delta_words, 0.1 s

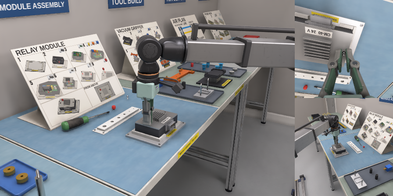R -1 381 777, -1 100 0, -30 0 -95, 8. Camera 446, 0 37 93, 100 1 0

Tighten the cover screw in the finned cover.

R cw 41 close 8
